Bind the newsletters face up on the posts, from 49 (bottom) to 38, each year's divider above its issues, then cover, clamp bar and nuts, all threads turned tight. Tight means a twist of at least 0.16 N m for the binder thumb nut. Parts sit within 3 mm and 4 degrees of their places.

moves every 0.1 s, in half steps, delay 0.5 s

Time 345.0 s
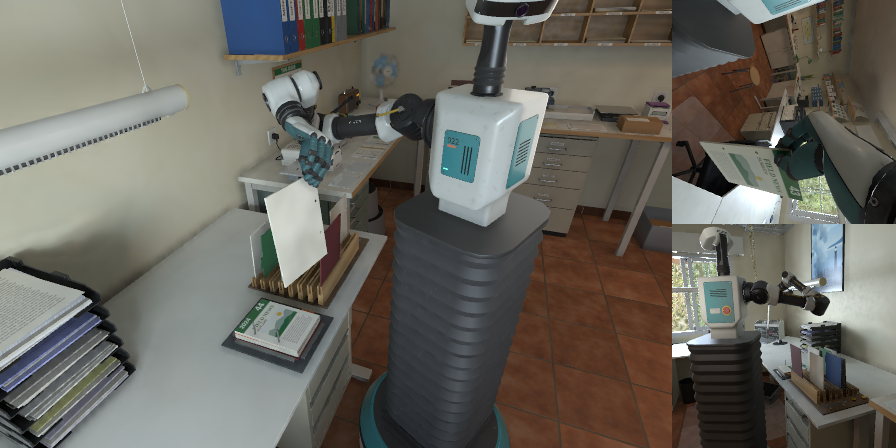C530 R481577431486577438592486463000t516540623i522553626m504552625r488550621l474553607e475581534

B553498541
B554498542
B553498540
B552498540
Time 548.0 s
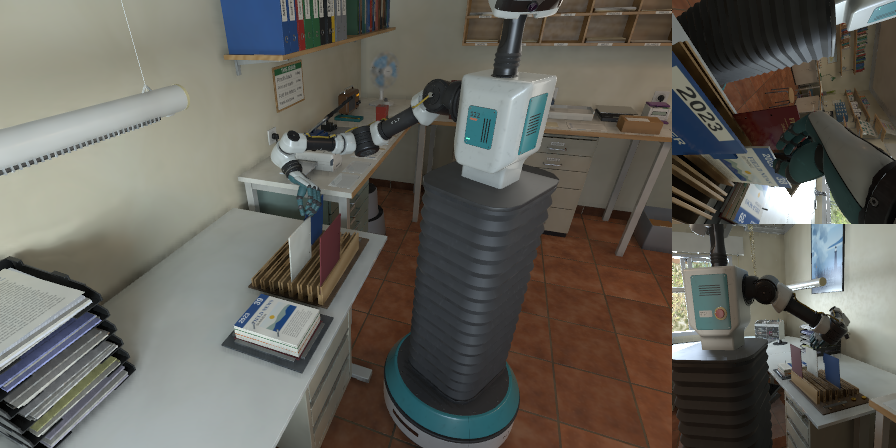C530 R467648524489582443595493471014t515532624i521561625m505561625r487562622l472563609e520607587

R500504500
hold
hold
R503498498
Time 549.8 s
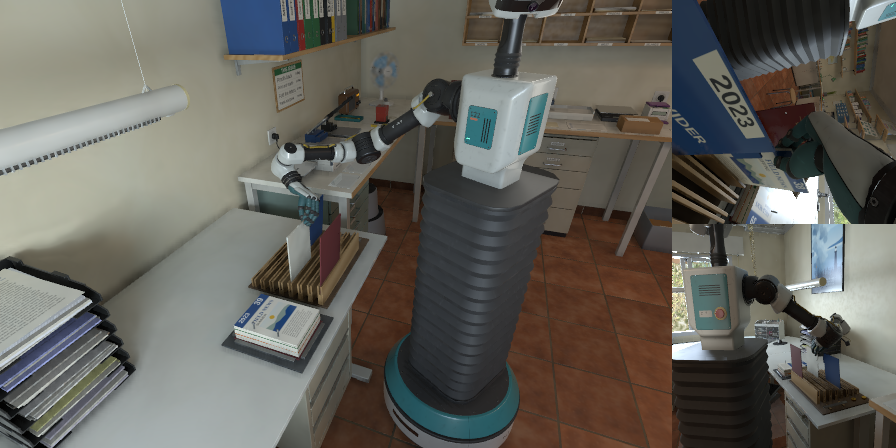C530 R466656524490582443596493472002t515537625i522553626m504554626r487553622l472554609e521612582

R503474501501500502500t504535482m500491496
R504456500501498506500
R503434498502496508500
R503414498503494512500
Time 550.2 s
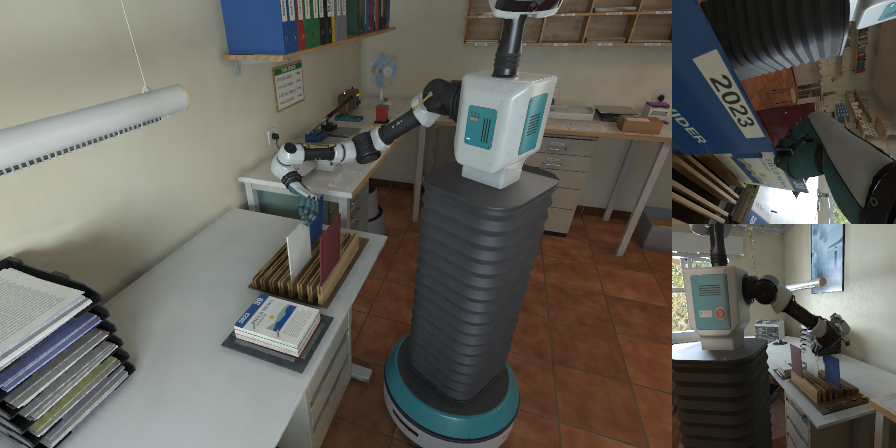C530 R466656524489582443596493472000t515539624i523552626m504553625r488553622l473549609e521612582

R503402498503492512500
R505396497503492512500
R507394489501496509500
R511394480501502506500i497477489m501492496
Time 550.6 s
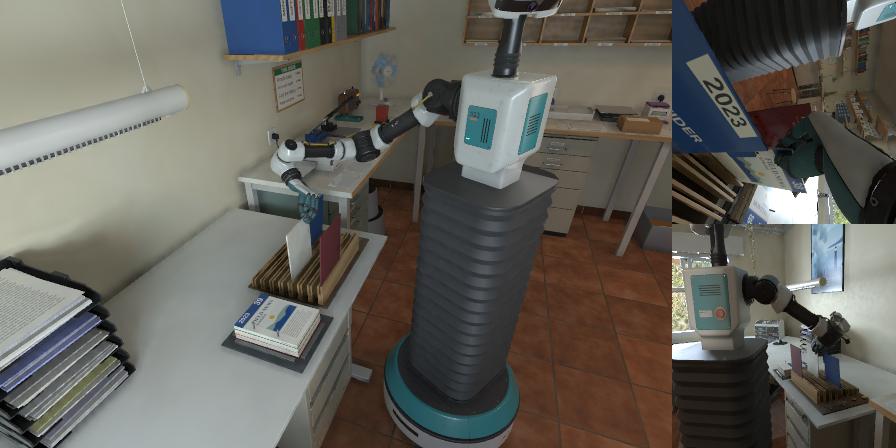C530 R466653524488582444596494472000t515540624i522553626m504553625r488553622l472549609e521610584

R516390468499508503500
R521386457500514500500
R529384450497518499500
R538384450499518498500
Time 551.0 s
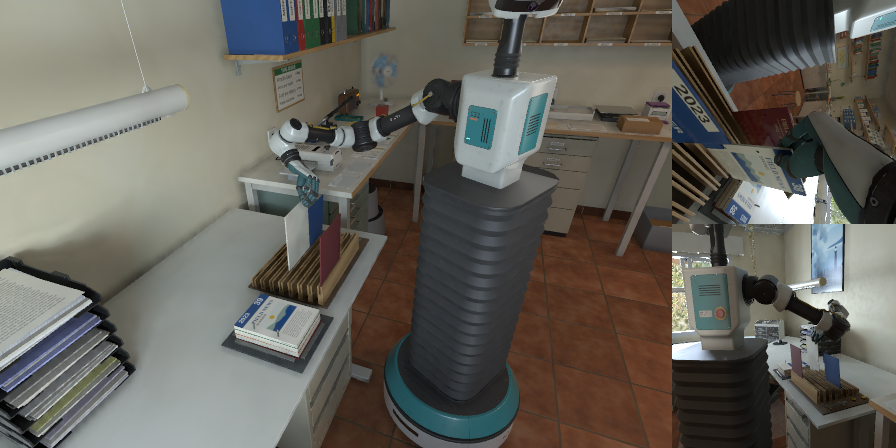C530 R466635524484582445597503477000t516540624i522553626m503552625r488551621l473549609e518602590

R549384453498518497500
R559386454497520495500
R569394459497520495500
R579400465498520492500
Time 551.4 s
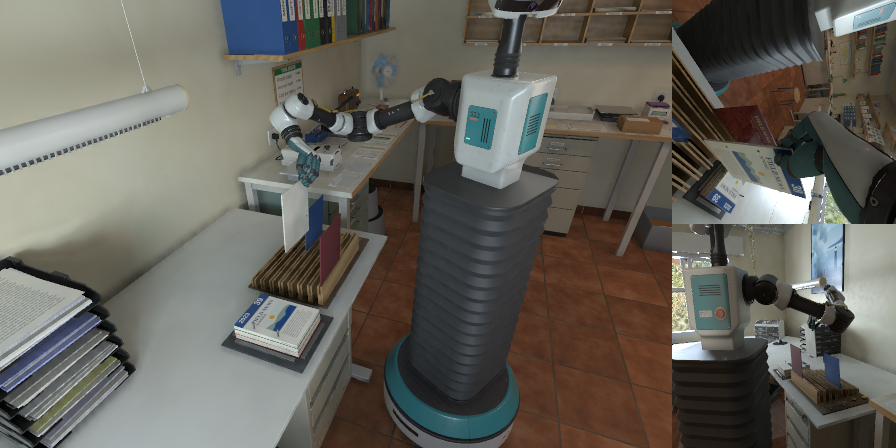C530 R469614519480582446596506472000t516540624i521553626m504552625r488551621l473549609e515594592

R581422468499518487500
R577456473501516478500t502534482i498476488m501493496r500496498
R566498475504512467500
R552540478505512458500
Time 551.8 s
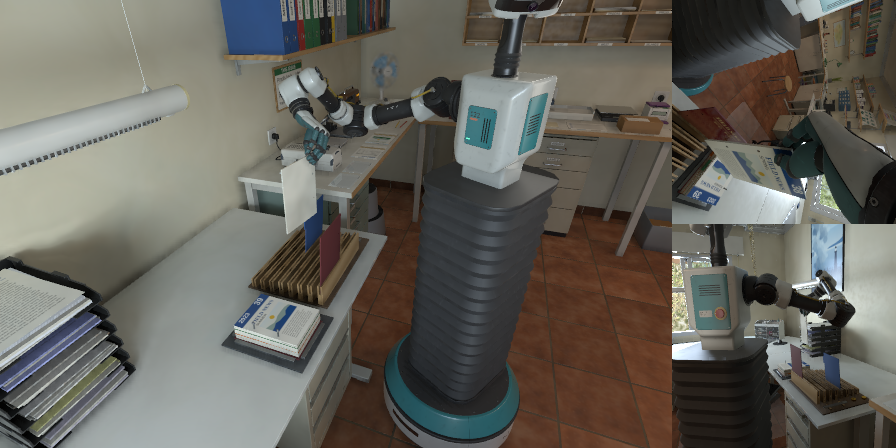C530 R477592510475582449592504460000t516540624i521553626m504552625r488551621l473549609e512588591

R542572480507510449500
R536592486510512446500
R533594490510512446500
R532584495508512451500
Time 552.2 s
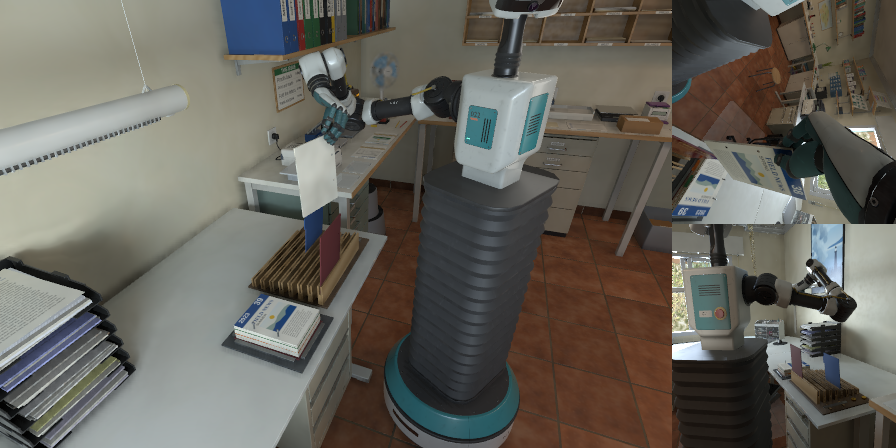C530 R492577504475584452586496449000t516540624i521553626m504552625r488551621l473549609e510583592

R527564498506510464500
R521544499506508475500
R513524499505506485500
R508508498
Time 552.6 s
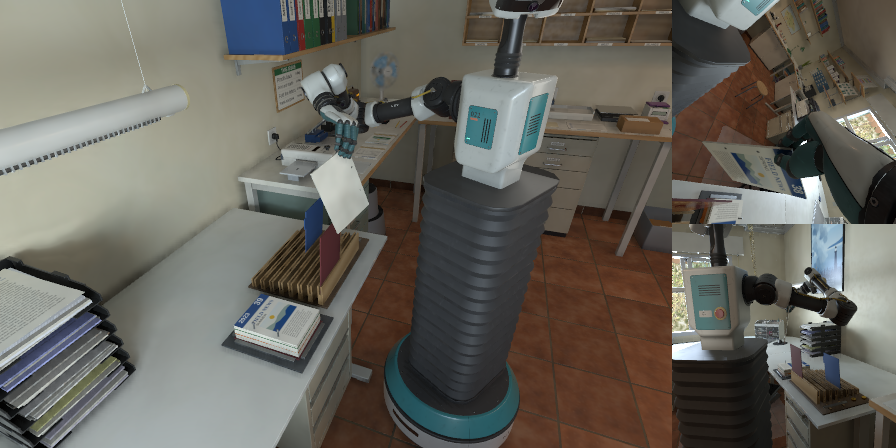C530 R502590501500591458576473442000t516540624i522553626m504552625r488551621l473549609e514588594

R502500496499500498500
hold
hold
R502496499r501495498l499506500
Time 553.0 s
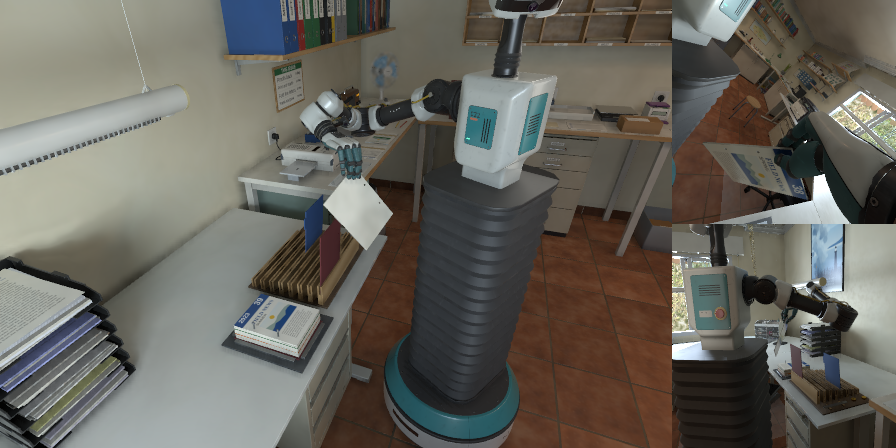C530 R508604500522590462562457435000t516540624i522553626m504552625r488551621l473549609e518593597

hold
Rm500494497l500506500
Rl502501499
Rl502499498
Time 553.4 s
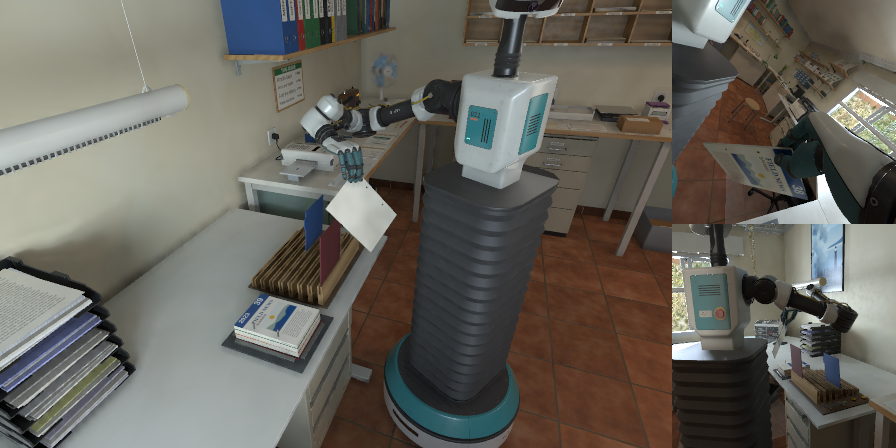C530 R509606500525589462560455434000t516540624i522553626m504552625r488551621l473549609e519593598

Rl502498498
hold
hold
hold
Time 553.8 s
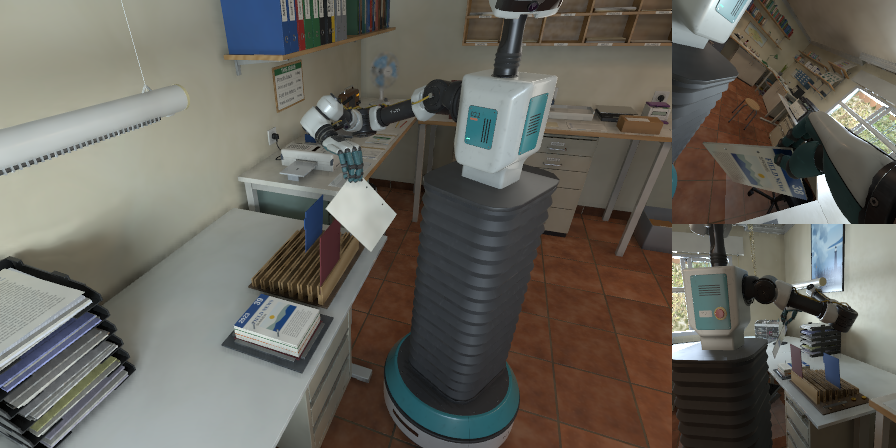C530 R509606500525589462560455434000t516540624i522553626m504552625r488551621l472554609e519593598

B502500501
B507501506
B515502512
B523502518
B531503524
B538504529
B542505533
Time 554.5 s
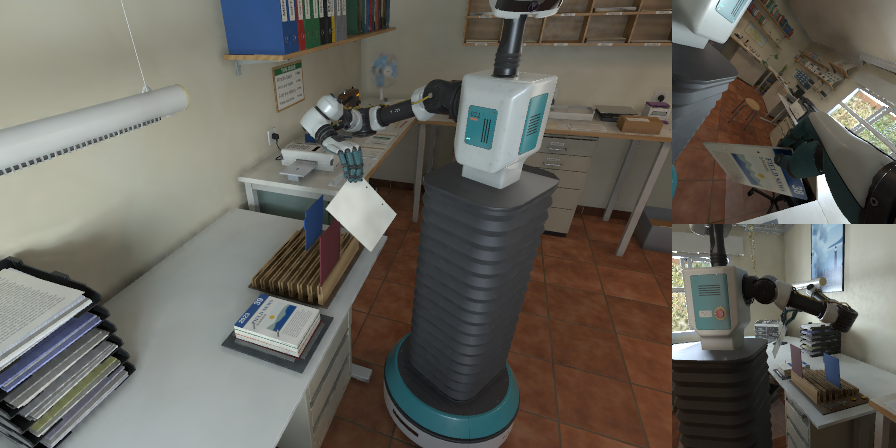C530 R509606500525589462560455434000t516540624i522553626m503552625r488551621l474553607e519593598

B546506537
B548506538
B550506539
B550506539
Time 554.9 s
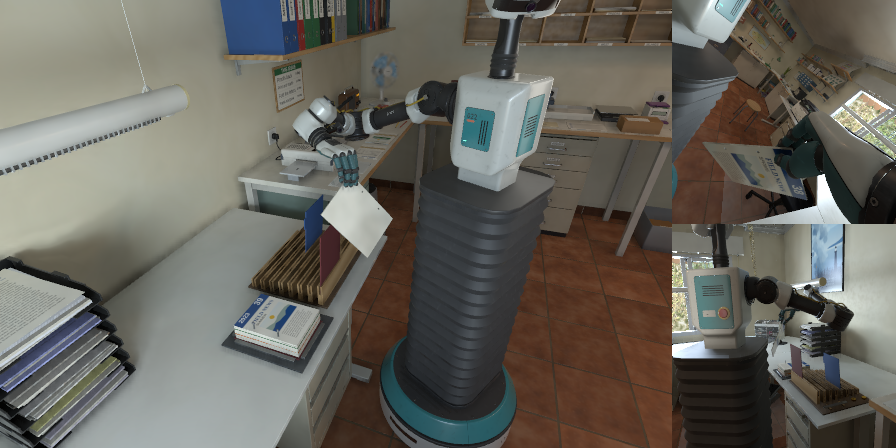C530 R504605490526589463563455437000t516540624i522553626m503552625r488551621l474553607e508594586

B548506538
B544506535
B540505531
B534504527
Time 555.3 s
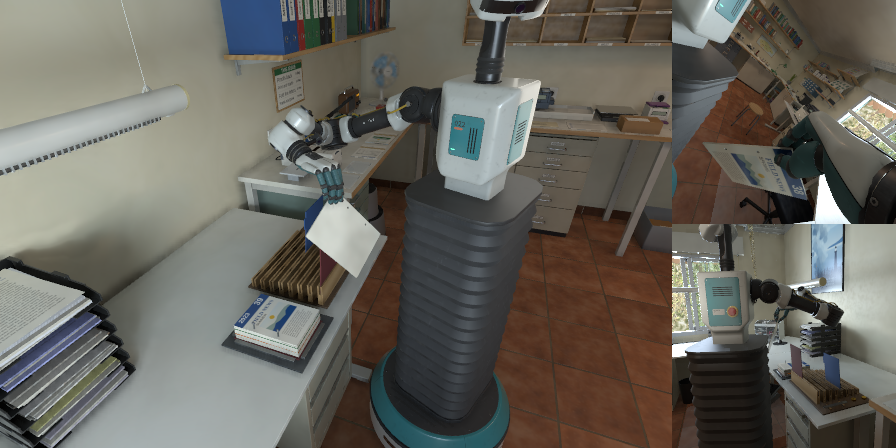C530 R493606464530589466570455444000t516540624i522553626m503552625r488551621l474553607e489593562

B527503522
B519502515
B511501508
B506500504
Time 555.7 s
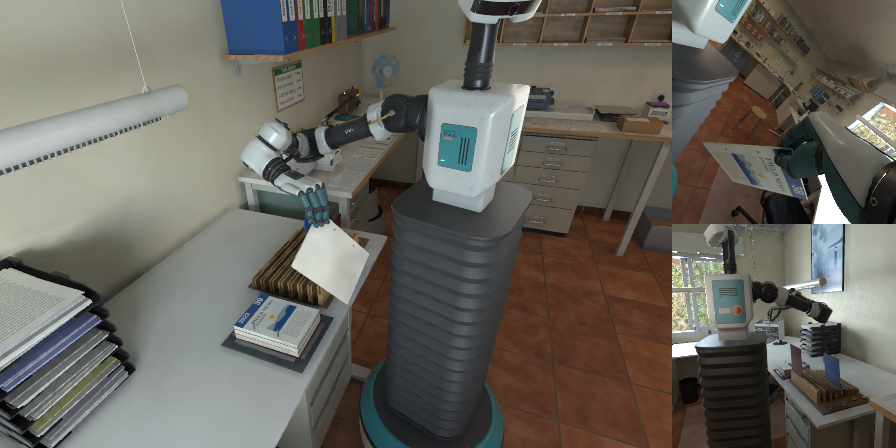C530 R485606437534589470575455452000t516540624i522553626m503552625r488551621l474553607e470593534

B506499505
B513497511
B521495517
B529493523
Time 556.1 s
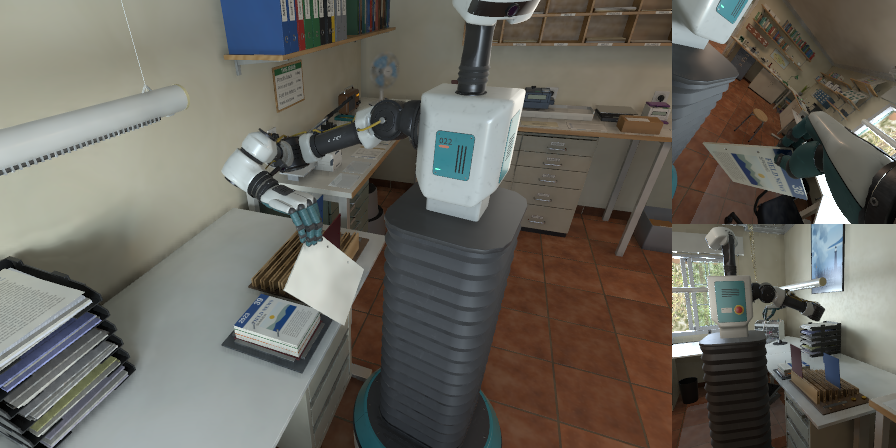C530 R482606420536589472578455457000t516540624i522553626m503552625r488551621l474553607e461592517

B536492528
B541491532
B545490536
B548490538
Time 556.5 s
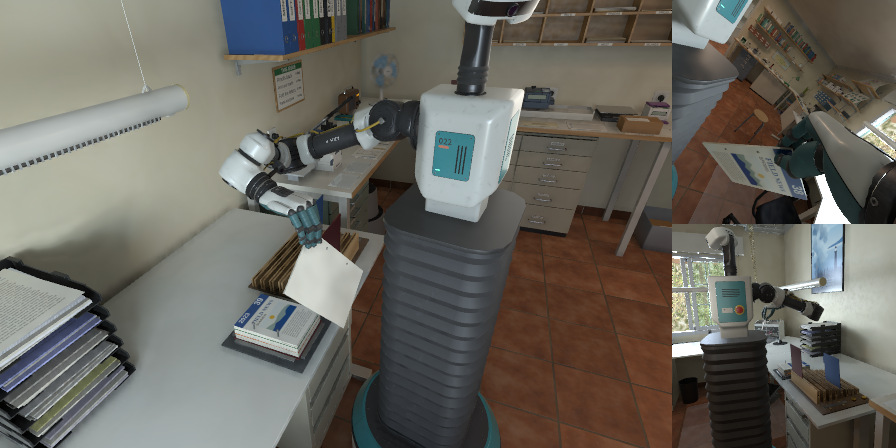C530 R482605417536589472579455459000t516540624i522553626m503552625r488551621l474553607e458593511

B549490540
B548490539
B547490538
B546490536
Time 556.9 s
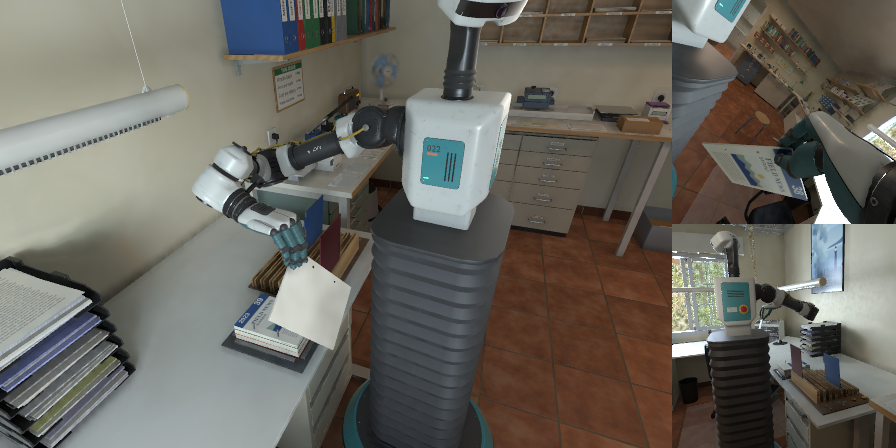C530 R475606399538589475582455465000t516540624i522553626m503552625r488551621l474553607e445594491

B540492532
B534493527
B528494522
B520495516
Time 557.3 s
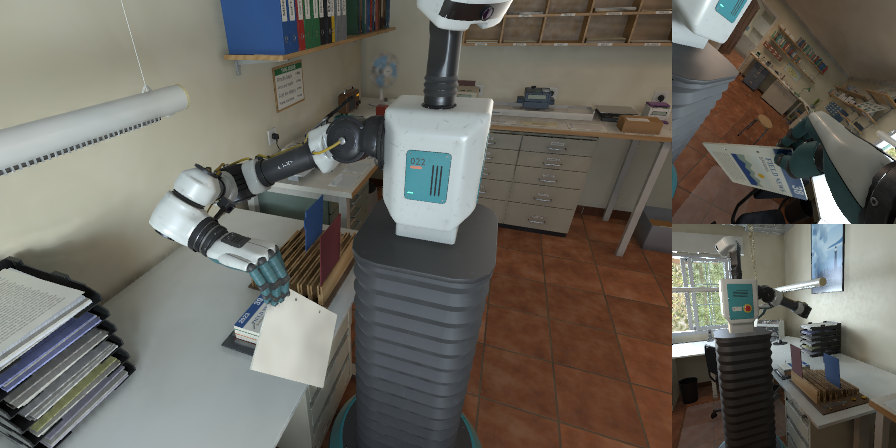C530 R470606373541589480586455474000t516540624i522553626m503552625r488551621l474553607e428593462

B512497510
hold
hold
hold
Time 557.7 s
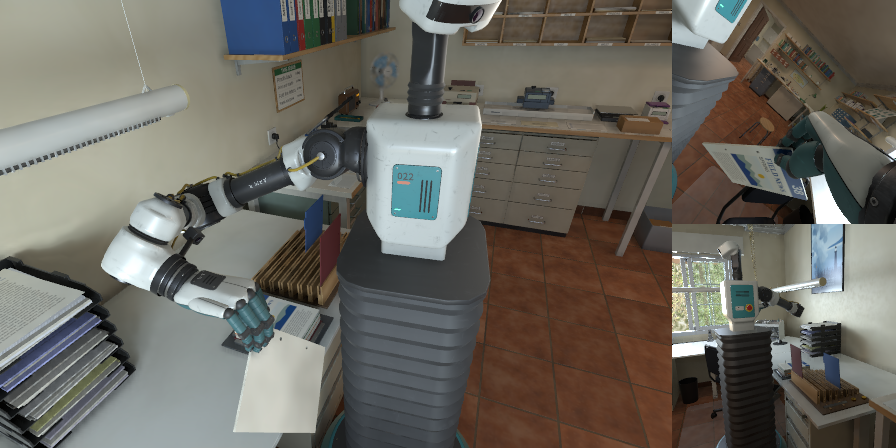C530 R467606350543589484588455483000t516540624i522553626m503552625r488551621l474553607e417593435

hold
hold
R495506499505502501500
R486514504512506505500
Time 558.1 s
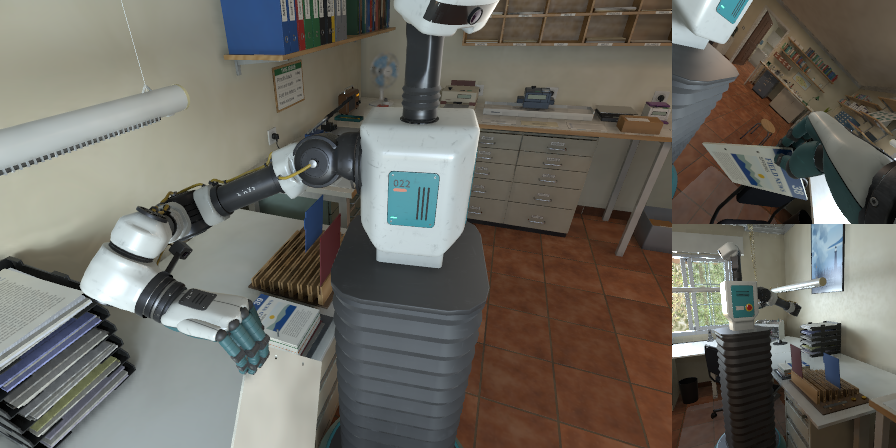C530 R466606343543589486588455486000t516540624i522553626m503552625r488551621l474553607e414592427

R473526514524510509500
R459534522533514513500
R447544529544518516500
R439548534551522519500
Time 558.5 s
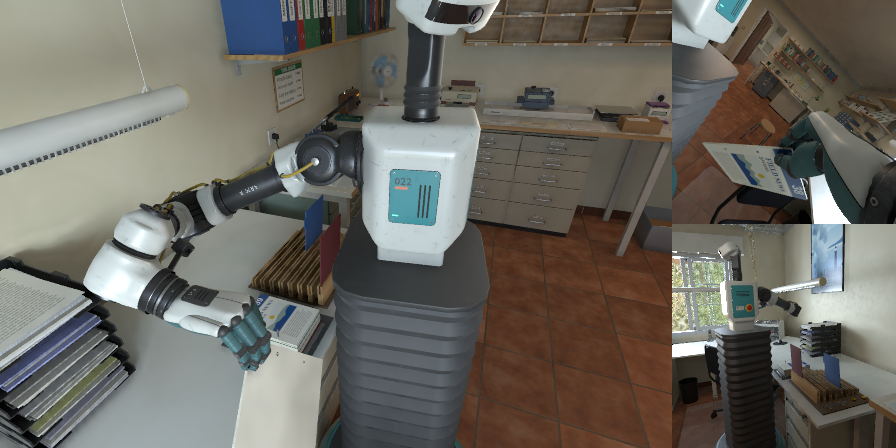C530 R467605344543589485588455486000t516540624i522553626m503552625r488551621l474553607e414593426

R436548538552526521500
R436546540552526521500
R436540545550526522500
R437536547551528523500
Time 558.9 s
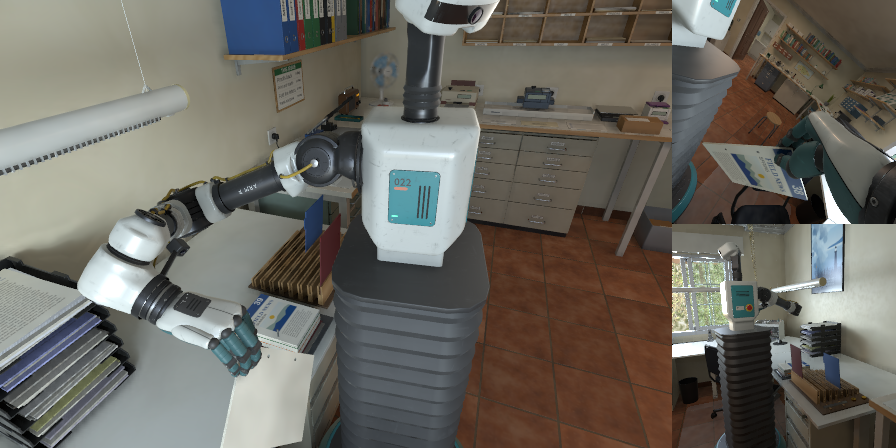C530 R461611346538592496589462474000t516540624i522553626m503552625r488551621l474553607e414591428

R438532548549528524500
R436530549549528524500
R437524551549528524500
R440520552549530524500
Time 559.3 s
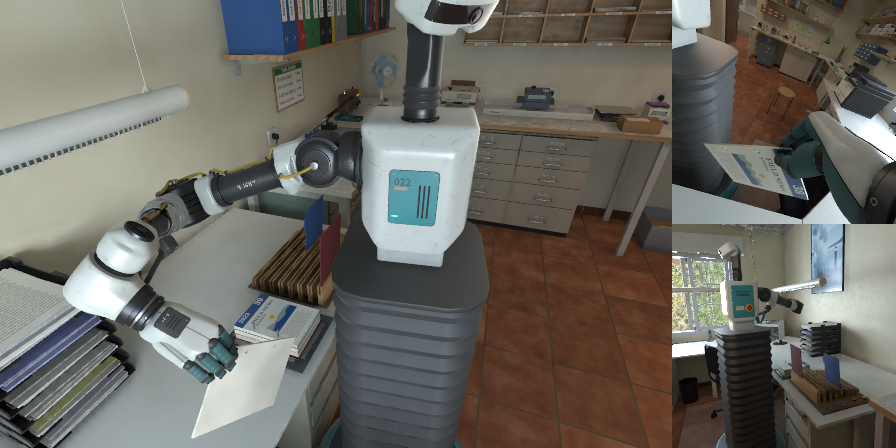C530 R448621355528593523586486451000t515540624i522553626m503552625r488550621l474553607e412587432

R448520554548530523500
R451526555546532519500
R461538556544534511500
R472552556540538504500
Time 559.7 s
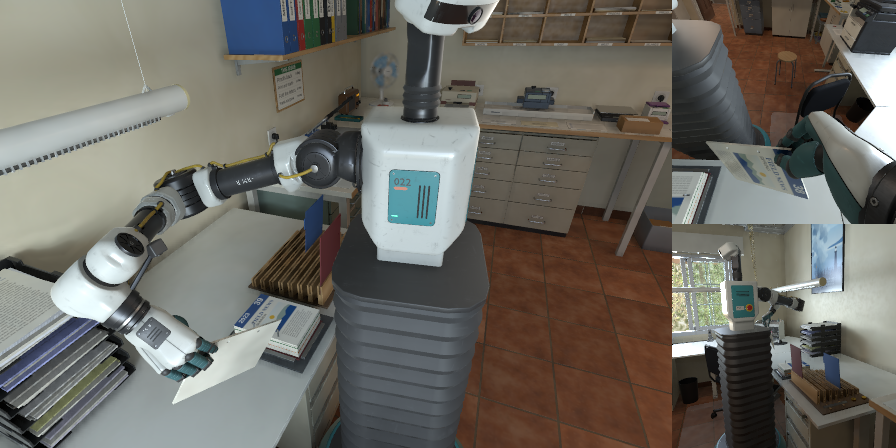C530 R435628365521585549575518436000t515540624i522553626m503552625r488550621l474553607e411583435

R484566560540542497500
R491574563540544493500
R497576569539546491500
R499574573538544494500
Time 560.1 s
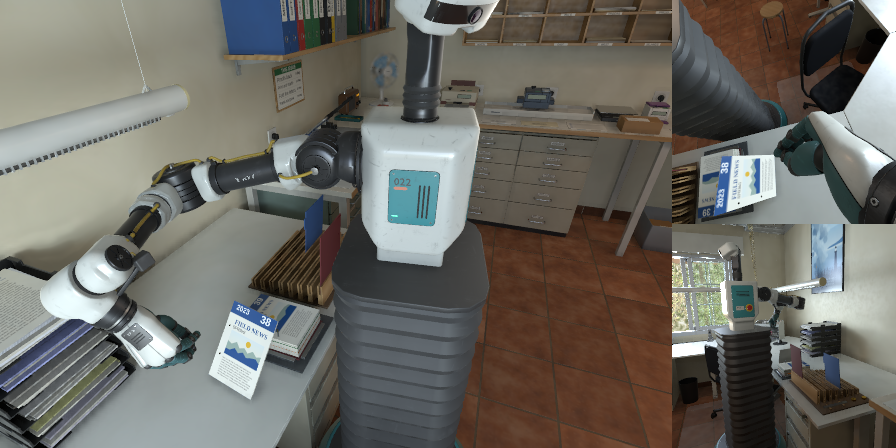C530 R424632377523568570555550433000t512550621i521547624m503553625r488546619l474553607e411580436

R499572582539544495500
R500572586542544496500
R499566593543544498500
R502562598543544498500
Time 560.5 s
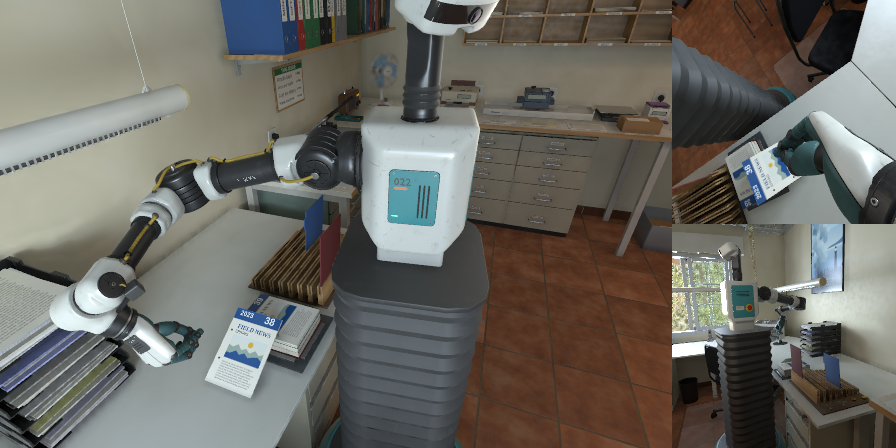C530 R420644389545547576538567437000t512550621i521547624m503553625r488546619l474553607e412582440

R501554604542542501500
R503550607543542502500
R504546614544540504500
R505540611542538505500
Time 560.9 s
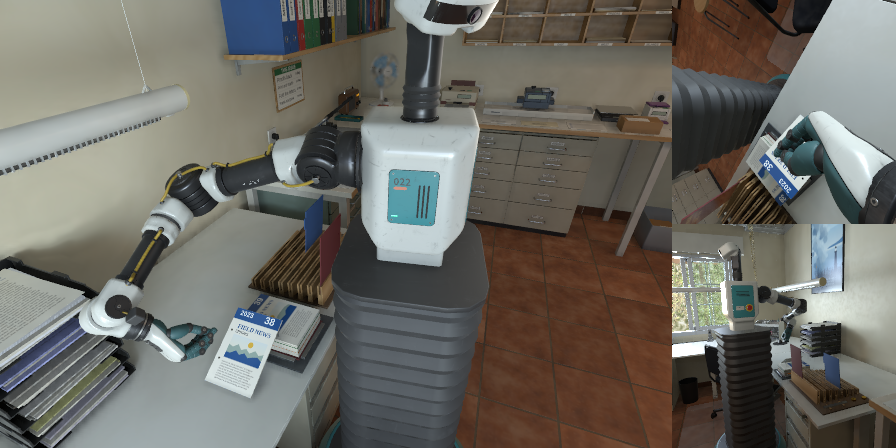C530 R420658404569524568523582448000t512550620i521547624m503553625r488546619l474553607e414586445

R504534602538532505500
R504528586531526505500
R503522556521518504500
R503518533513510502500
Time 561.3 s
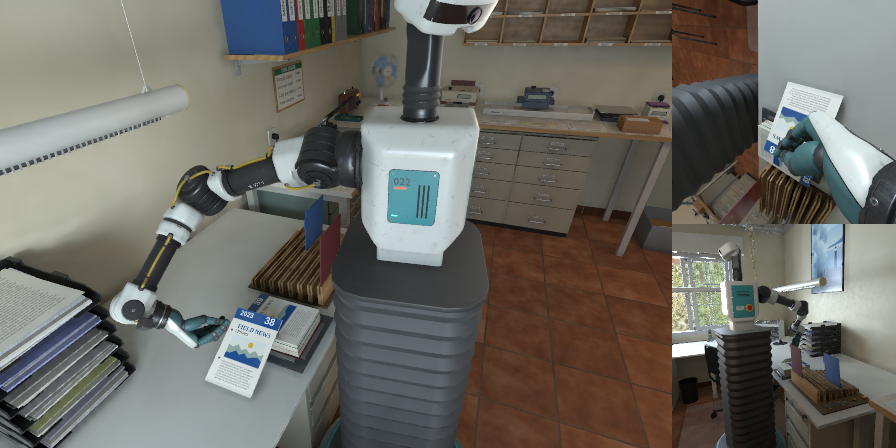C530 R421670424587506549511594469000t512550620i521547624m503553625r488546619l474553607e417589451

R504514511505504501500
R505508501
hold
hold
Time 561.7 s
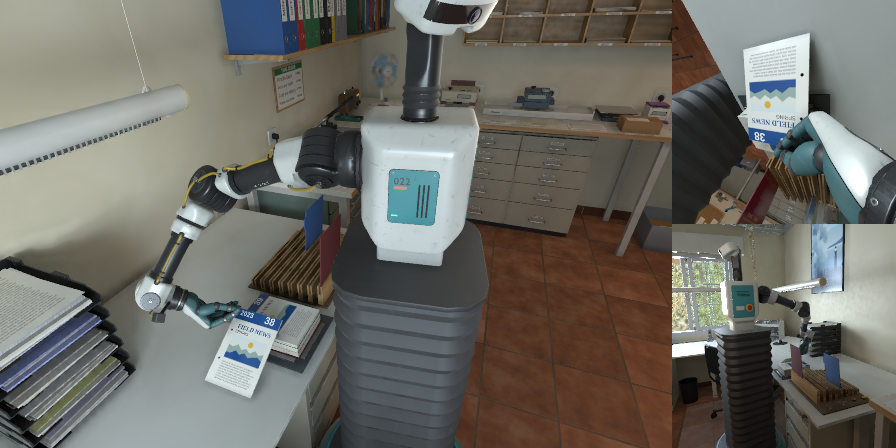C530 R422677443596498528504600492000t512550620i521547624m503553625r488546619l474553607e421592457

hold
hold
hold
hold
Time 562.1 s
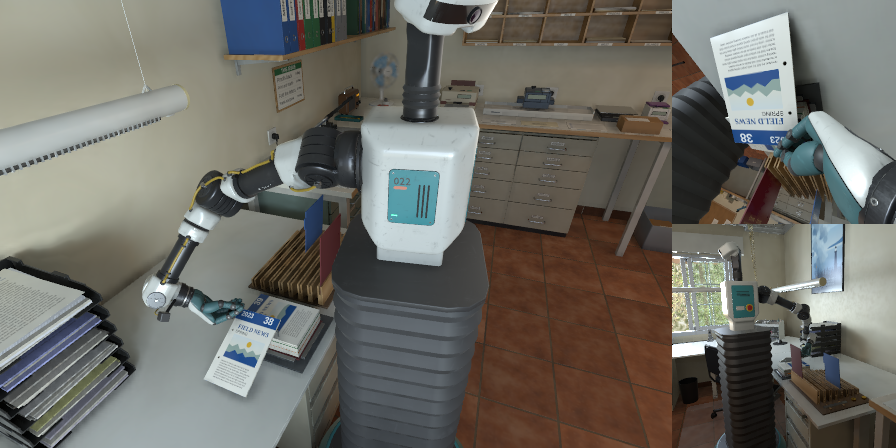C530 R422681447597497522503600498000t512550620i521547624m503553625r488546619l474553607e423596458

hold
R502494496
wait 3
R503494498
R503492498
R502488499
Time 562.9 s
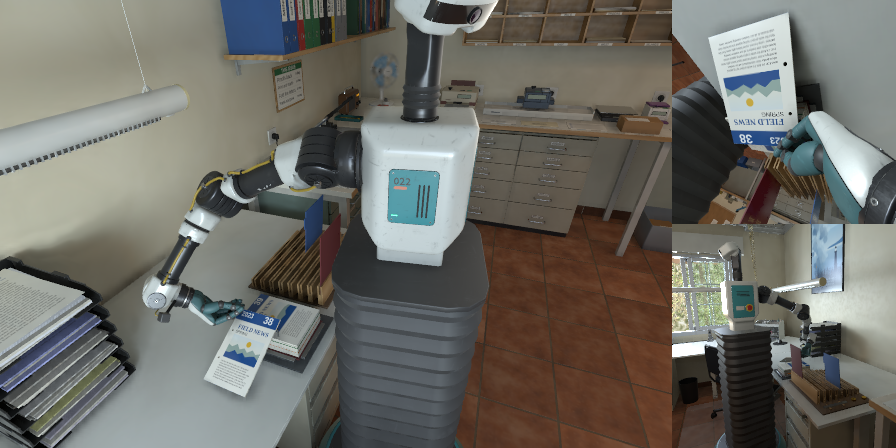C530 R422681447597498523503600498000t512550620i521547624m503553625r488546619l474553607e423596458

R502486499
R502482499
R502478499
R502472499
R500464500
